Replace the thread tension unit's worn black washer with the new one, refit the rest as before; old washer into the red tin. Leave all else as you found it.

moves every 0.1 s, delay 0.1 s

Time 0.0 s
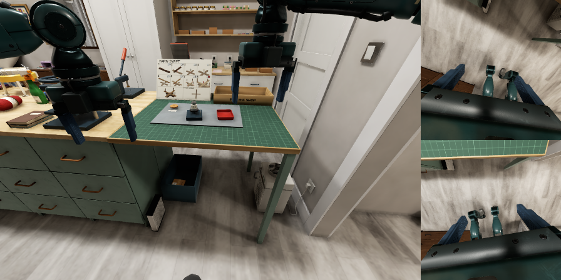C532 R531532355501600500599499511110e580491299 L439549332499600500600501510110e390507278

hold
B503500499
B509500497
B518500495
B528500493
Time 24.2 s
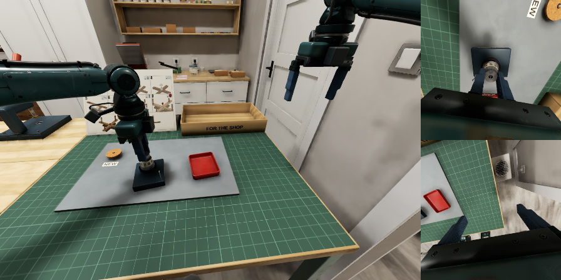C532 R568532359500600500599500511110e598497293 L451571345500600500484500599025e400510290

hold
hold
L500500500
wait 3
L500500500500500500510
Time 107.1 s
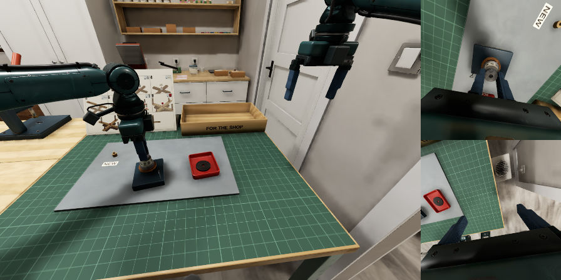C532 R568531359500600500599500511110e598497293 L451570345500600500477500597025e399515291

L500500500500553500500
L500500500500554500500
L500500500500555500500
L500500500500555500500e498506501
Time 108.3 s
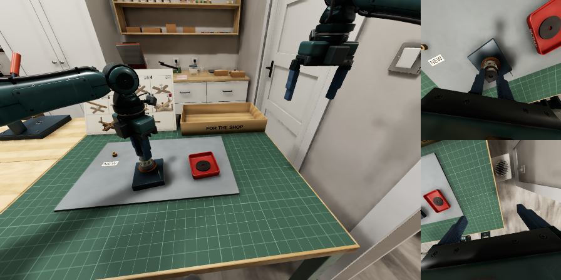C532 R568531359500600500599500511110e598497293 L451570345500600500579500439025e397523293

L500501500500555500500
L500501500500555500500e499504500
L500501500500555500500
L500501500500554500500
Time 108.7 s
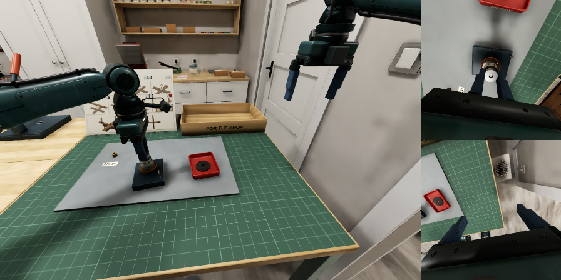C532 R568532359500600500599500511110e598497293 L451571345500600500508500400025e397525294

L500501500501555500500e499504500
L500501500500555499500
L500501500500555500500
L500501500501555500500e499503500
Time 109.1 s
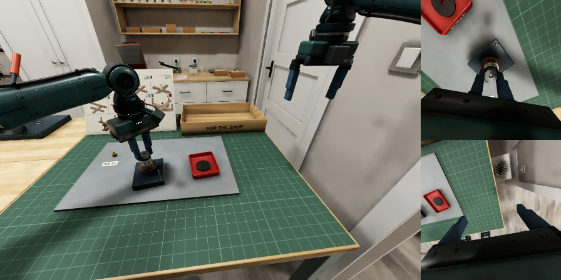C532 R568531359500600500599500511110e598497293 L451570345500600500432500427025e397527294

L500501500500555500500
L500501500500555500500
L500501499500555499500e499503500
L500501499500546499500
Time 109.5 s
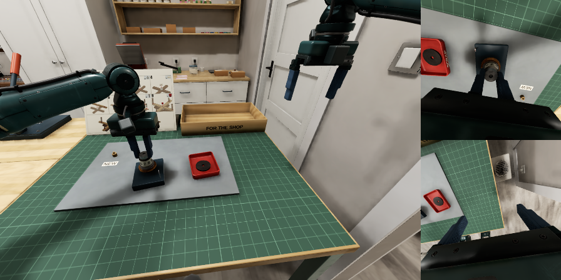C532 R568531359500600500599500511110e598497293 L451570345500600500400500502025e397529295

L500501499500525500500
hold
hold
L500501500500500500510
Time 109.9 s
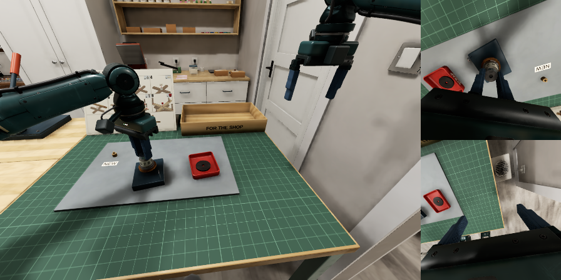C532 R568531359500600500599500511110e598497293 L451570345500600500410500544025e397529295

hold
hold
hold
hold
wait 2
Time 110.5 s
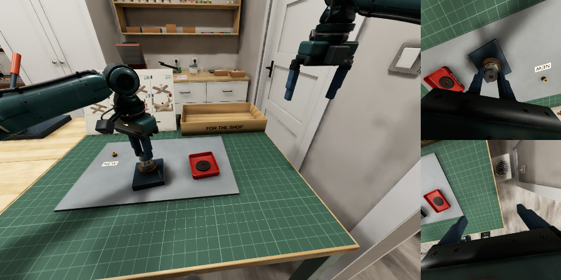C532 R568531359500600500599500511110e598497293 L451571345500600500410500544035e397529295

hold
L500499500500498500500
L500500500500481500500
L500500500500459500500
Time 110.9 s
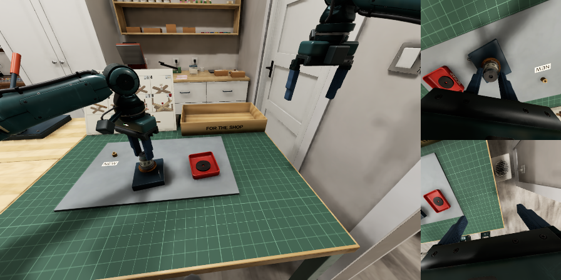C532 R568531359500600500599500511110e598497293 L451571345500600500408500539035e397529295

L500500500500448500500e499495498
L500500500500445500500
L500499500500445500500
L500500500500445500500e500496499
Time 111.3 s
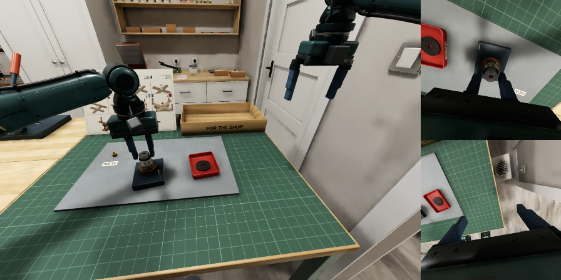C532 R568531359500600500599500511110e598497293 L451571345500600500407500463035e397528294

L500500500500445500500
L500500500500445500500e500495499
L500500500500445500500
L500500500500445500500
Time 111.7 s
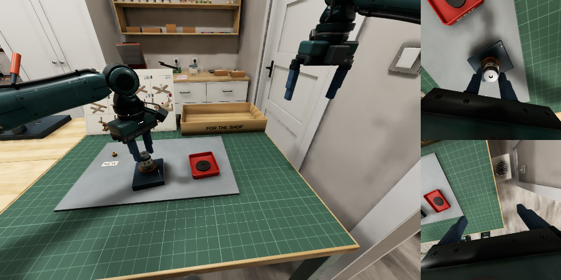C532 R567531359500600500599500511110e598497293 L451571345500600501465500406035e397526294

L500500500499445499500e501493499
L500500500499445499500
L500499500500445500500
L500500500500446500500
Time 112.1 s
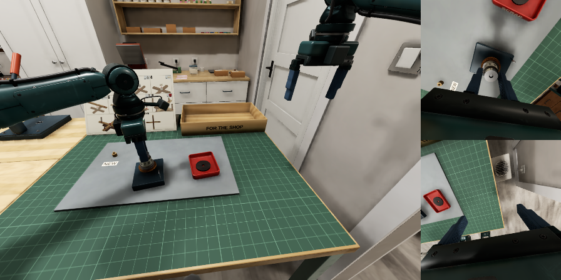C532 R568531359500600500599500511110e598497293 L451571345500600500546500411035e397524293

L500500500500445500500e501494499
L500500500499444500500
L500500500500445500500
L500500500500446500500e500494498
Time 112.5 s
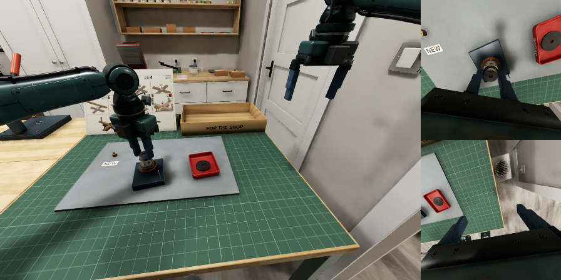C532 R568531359500600500599500511110e598497293 L451571345500600500597500475035e397522293

L500499500500445500500
L500499500500445500500e502492499
L500501500500446500500
L500500500500445500500
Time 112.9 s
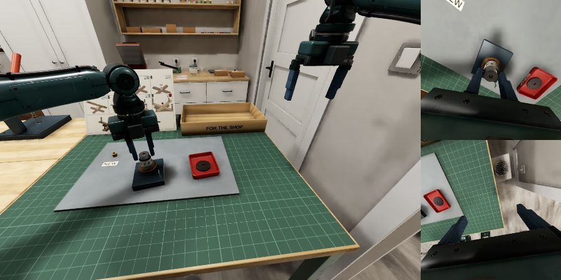C532 R568531359500600500599500511110e598497293 L451571345500600501584500555035e398520292

L500500500500444499500e501493498
L500500500500444499500
L500499500500445500500
L500500500499447500500e503491498
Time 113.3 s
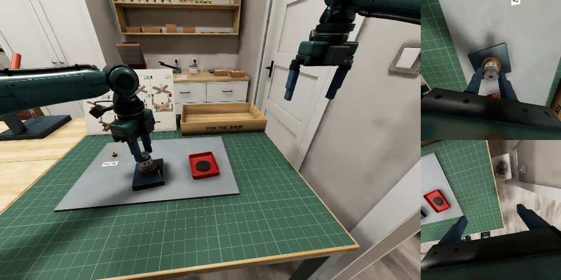C532 R568531359500600500599500511110e598497293 L451571345500600500515500599035e398517292

L500500500500464500500
L501500500500486500500
L500500500
L500500500500500500485
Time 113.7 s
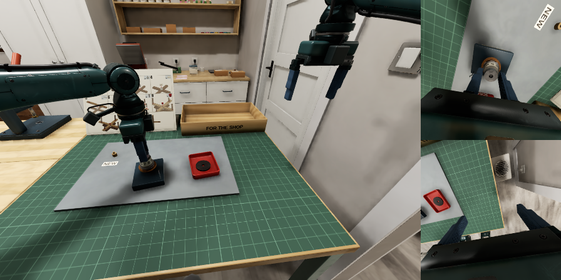C532 R568531359500600500599500511110e598497293 L451571345500600500472500596035e399514291

hold
hold
hold
L500500500500502500500
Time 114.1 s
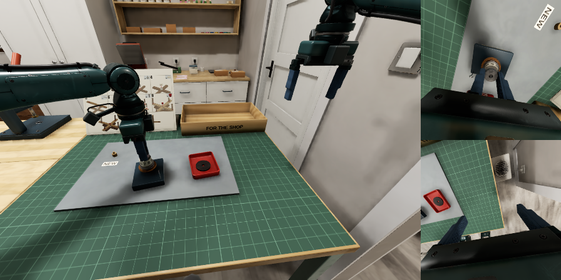C532 R568531359500600500599500511110e598497293 L451571345500600500472500596025e399514291

L500500500500519500494
L500500500500541500500
L500500500500552500500
L500500500500554500500e498506501
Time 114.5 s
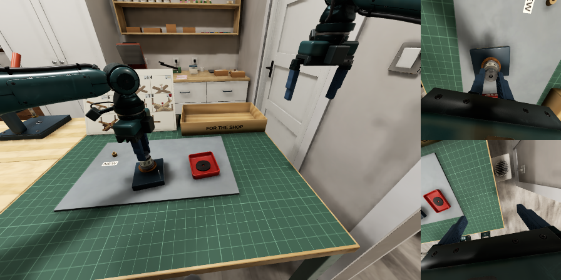C532 R568531359500600500599500511110e598497293 L451571345500600500513500599025e399516292

L500500500500555500500
L500500500500555500500
L500500500500555500500e499505501
L500500500500555500500
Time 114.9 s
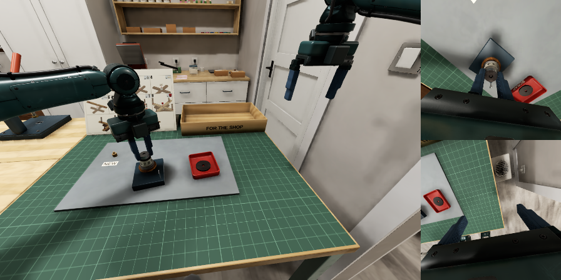C532 R568531359500600500599500511110e598497293 L451571345500600500582500557025e398520292

L500500500500554500500
L500500500500554500500e499503500
L500500500500555500500
L500500500500555500500
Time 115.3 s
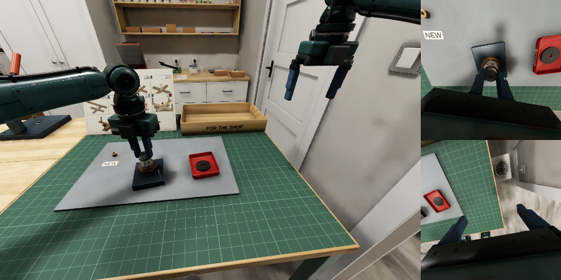C532 R568531359500600500599500511110e598497293 L451571345500600500599500488025e398521293

L500500500500556499500
L500500500500555499500e498505500
L500501500500555500500
L500501500500555500500
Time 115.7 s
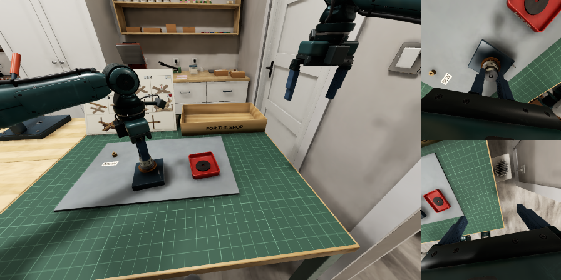C532 R568531359500600500599500511110e598497293 L451571345500600500549500413025e397524293

L500501500500555500500e499503500
L500501500500555500500
L500501500500555500500
L500501500500556499500e499504500
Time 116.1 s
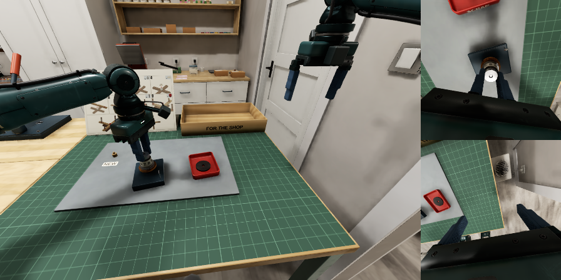C532 R568532359500600500599500511110e598497293 L451571345500600500468500405025e397526294

L500501500500556499500
L500501500500555500500
L500501499501554500500
L500501499501555500500e499502500
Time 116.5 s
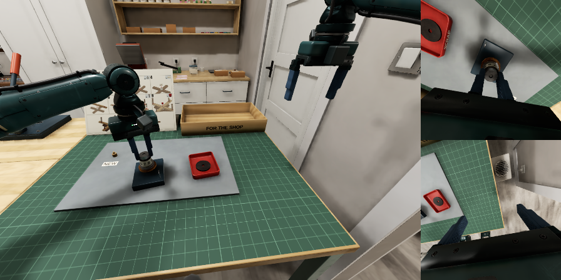C532 R568531359500600500599500511110e598497293 L451571345500600500408500461025e397528294

L500501499500555500500
L500501499500553500500
L500501499500536500500
L500501499500514500500
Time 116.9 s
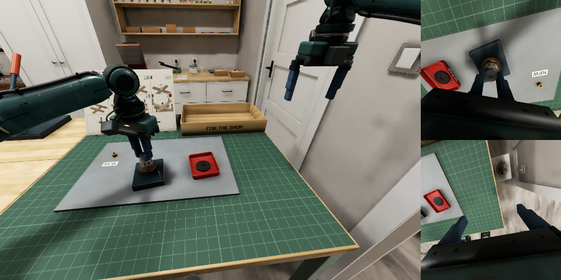C532 R568532359500600500599500511110e598497293 L451571345500600501408500538025e397530295

hold
hold
L500501499499500500510
hold
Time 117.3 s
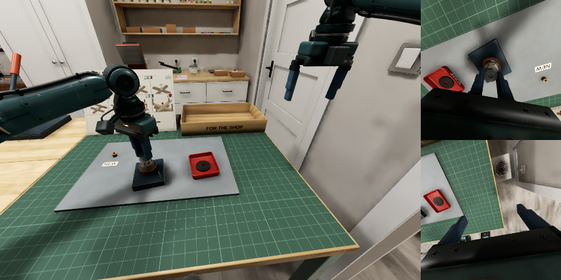C532 R568532359500600500599500511110e598497293 L451571345500600500410500544026e397530295

hold
hold
L500500500501491500500
L500500501501471500500e499495498
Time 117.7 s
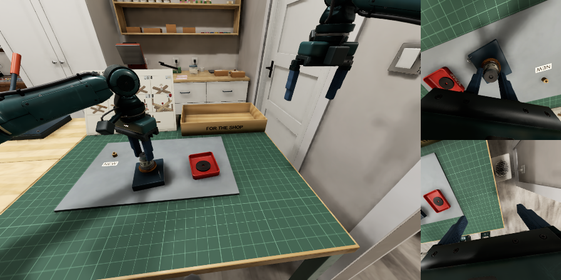C532 R568532359500600500599500511110e598497293 L451571345500600500409500542035e397531295

L499499501500455500500
L500499500500449500500
L500500500500449500500e500495499
L500500500500449500500
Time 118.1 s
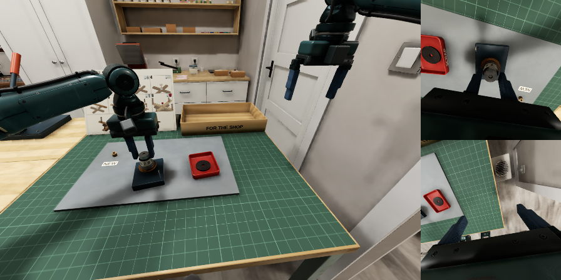C532 R568531359500600500599500511110e598496293 L451571345500600500401500487035e397529294

L500500500499448500500
L500500500500448500500
L500500500500449500500e500494499
L500500500500449500500
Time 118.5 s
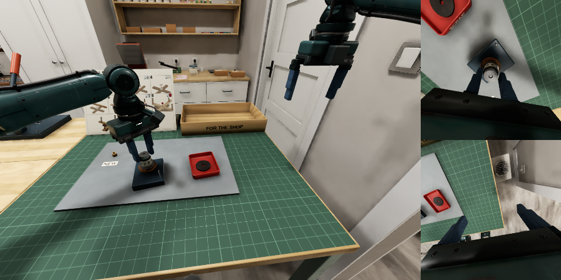C532 R568531359500600500599500511110e598497293 L451571345500600500447500415035e397528294

L500499500500448500500
L500500500500449500500e500497499
L500500500500449500500
L500500500500448500500e501494499
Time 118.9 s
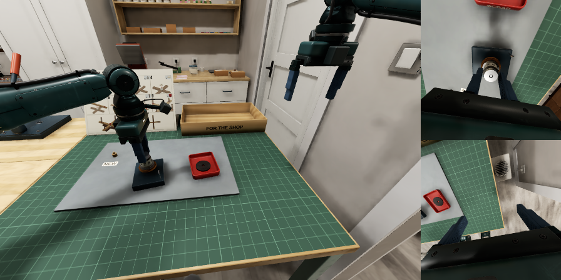C532 R568532359500600500599500511110e598497293 L451571345500600501523501403035e397526294

L500500500500449500500
L500500500500449499500
L500500500499448499500e501494499
L500500500499449500500
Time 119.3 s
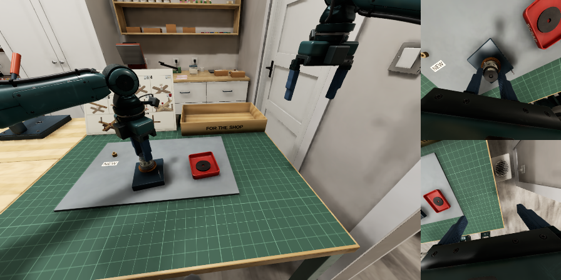C532 R568531359500600500599500511110e598497293 L451571345500600501579500439035e397524293

L501499500500449500500
L501500500500448500500e500494498
L500500500500448500500
L500500500500449500500
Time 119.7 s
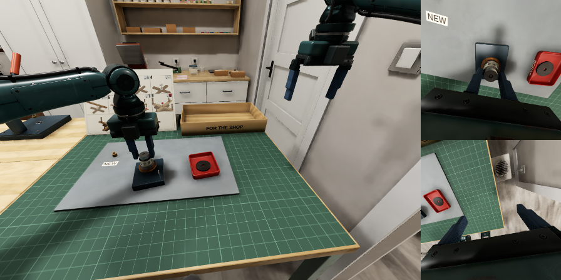C532 R568531359500600500599500511110e598497293 L451571345500600500599500513035e398521293

L500500500500449500500e501494498
L499500500500449500500
L500499500500457500500
L500500500500477500500
